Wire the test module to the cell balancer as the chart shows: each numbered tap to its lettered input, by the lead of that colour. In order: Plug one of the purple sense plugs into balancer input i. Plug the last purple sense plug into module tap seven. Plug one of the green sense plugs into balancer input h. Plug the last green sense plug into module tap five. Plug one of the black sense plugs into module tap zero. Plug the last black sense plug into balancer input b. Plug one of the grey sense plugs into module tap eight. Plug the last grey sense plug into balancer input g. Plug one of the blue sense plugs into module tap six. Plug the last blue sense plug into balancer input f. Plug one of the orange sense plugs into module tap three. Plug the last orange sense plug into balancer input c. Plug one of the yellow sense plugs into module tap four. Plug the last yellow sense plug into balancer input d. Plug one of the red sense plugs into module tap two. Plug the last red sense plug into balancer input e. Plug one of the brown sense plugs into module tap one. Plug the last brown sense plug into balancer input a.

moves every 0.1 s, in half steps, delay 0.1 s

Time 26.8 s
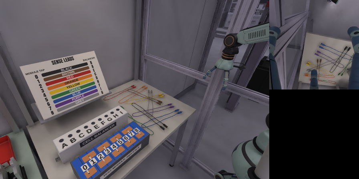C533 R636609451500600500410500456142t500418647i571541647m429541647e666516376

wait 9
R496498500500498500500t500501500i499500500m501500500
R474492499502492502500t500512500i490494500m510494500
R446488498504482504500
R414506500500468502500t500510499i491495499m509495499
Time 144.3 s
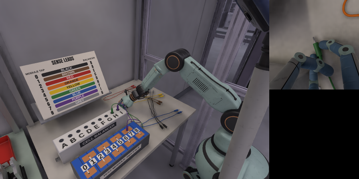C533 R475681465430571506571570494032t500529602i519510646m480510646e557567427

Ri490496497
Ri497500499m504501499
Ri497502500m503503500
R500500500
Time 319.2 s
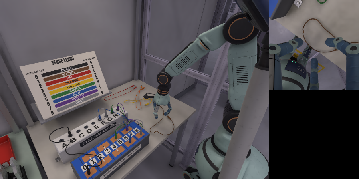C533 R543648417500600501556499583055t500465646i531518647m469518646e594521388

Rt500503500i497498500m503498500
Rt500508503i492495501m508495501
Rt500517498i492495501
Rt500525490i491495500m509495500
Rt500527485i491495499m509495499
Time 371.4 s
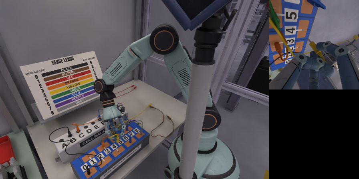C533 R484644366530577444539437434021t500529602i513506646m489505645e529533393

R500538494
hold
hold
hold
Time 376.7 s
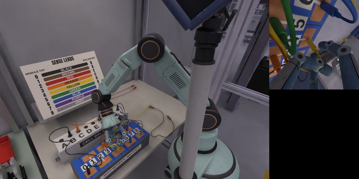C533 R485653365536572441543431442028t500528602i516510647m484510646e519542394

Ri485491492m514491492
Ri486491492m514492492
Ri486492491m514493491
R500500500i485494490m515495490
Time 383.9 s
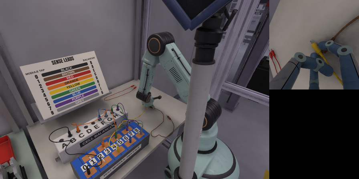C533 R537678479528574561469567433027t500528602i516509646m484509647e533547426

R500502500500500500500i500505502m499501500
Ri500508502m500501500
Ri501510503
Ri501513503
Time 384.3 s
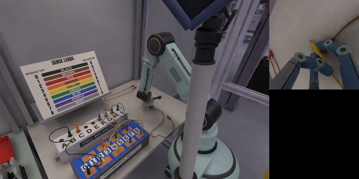C533 R537679479528575560469566432027t500528602i516507646m483509647e533547427

Ri507511502m492505500
Ri506507499
Ri506506498m491505499
Ri506505498m490506500
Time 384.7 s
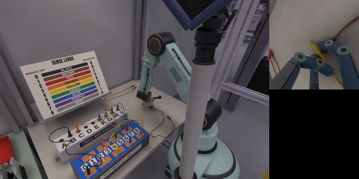C533 R537679479528575560469566431032t500528602i517508646m478513647e533547427

Ri508506500m491505500
Ri512508502
Ri515510504
Ri515511504
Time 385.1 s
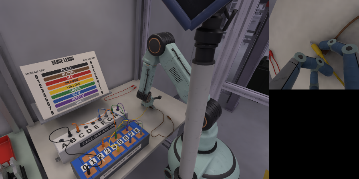C533 R537679479527575560469566431042t500528602i521510642m469518646e533547427

Ri514513504
Ri512515503
Ri511518503
Ri509520502
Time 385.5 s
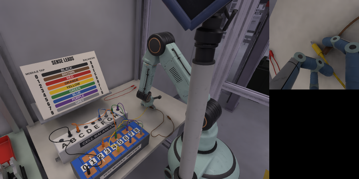C533 R537678479528575560469566431049t500528602i530511644m467519646e533547427

Ri502506502
Ri499503503
R500500498i495499503
R498488494i494497502
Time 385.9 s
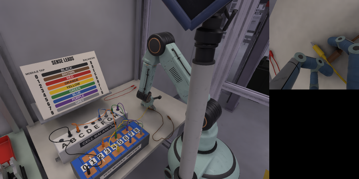C533 R537679479528575560469566431054t500528602i534520646m467519646e533547427

R494476490i493495501
R489474478i498497499
R487482471i502500498
R491490478i504502498
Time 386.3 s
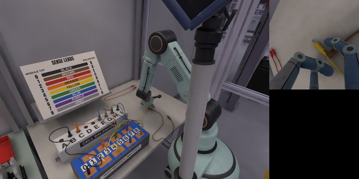C533 R536675476527575560469566431049t500528602i528516648m467519646e534544423

R498496492
Ri502502500
hold
Ri493496500m506496500
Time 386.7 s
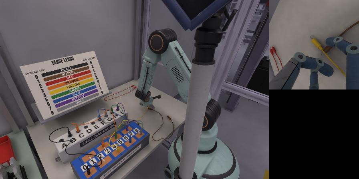C533 R535673473527575560469566432052t500528602i532518647m467519646e534542421

Ri492495501m508495501
Ri492495501m508495501
Ri491495500m509495500
Ri491495499m510495499
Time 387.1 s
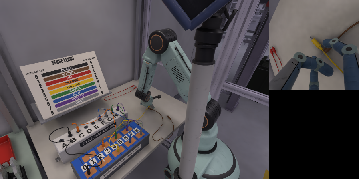C533 R535673473527575560469566432041t500528602i524514648m475514647e534542421

hold
hold
hold
hold
hold
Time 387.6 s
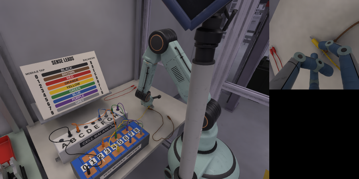C533 R535673473527575560469566432028t500528602i517509646m484510646e534543421

R500512510504500498500
R503524520506500498500
R505534518506500498500
R504534510506500498500
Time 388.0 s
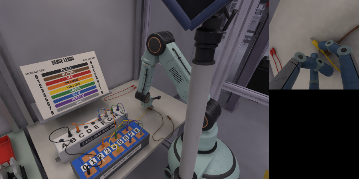C533 R535677476528573562469568433028t500528602i516509646m484510646e532546423

R502522504
hold
R500500500i500501500
Ri500502501m499500501
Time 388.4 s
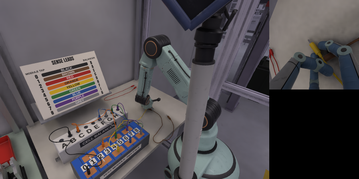C533 R535681477529572563470570435028t500528602i516509646m484509646e529550426

hold
Rm504497500
Ri500501500m515492492
Ri488493495m515492492
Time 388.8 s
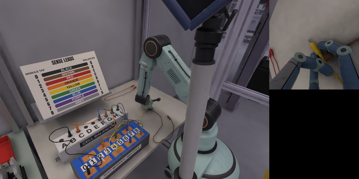C533 R535680477529572563470570435027t500528602i516509647m485508647e529550426

Ri486492493m514492491
Rm514493490
Rm516496490
Ri487497494m515499491
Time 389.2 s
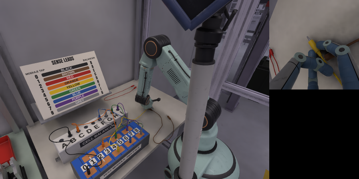C533 R535681477529572563470570435018t500528602i515505646m493499641e529550426

Rm514501493
Rm513502493
Rt500500498
hold
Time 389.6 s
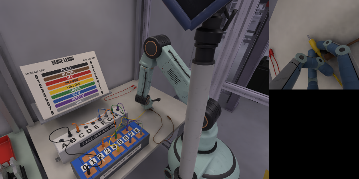C533 R535681477529572563470570435018t500528602i516506646m493498640e529550426

hold
R500470498
R498436496
R493406488498502504500
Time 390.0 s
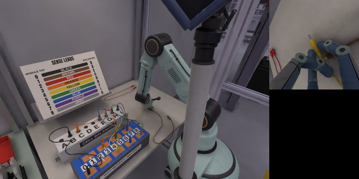C533 R535676477529572563470570435018t500528600i515507646m494498640e530548425

R489390480496506510500
R483384471495512520500
R476388461493516526500
R468392451491520532500
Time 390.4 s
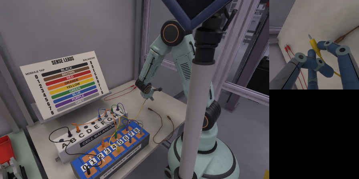C533 R532653472525576560459564435018t500528600i515507646m494498640e545530410

R461400442489522534500
R455410436488522537500
R447418430488524541500
R441428425488526543500
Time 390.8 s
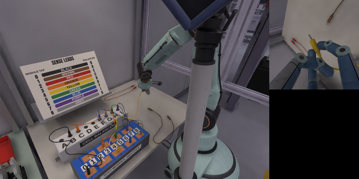C533 R523632458511585552434545440018t500528600i515507646m494498640e564519392

R436436421486526543500
R432446419486526545500
R426452415486526547500
R422462413484528547500
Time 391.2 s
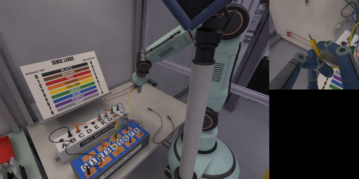C533 R508619441492589544413515453018t500528600i515507646m494498640e578516382

R420470417484528547500
R416478418486526547500
R410484416486526547500
R408494420486526545500
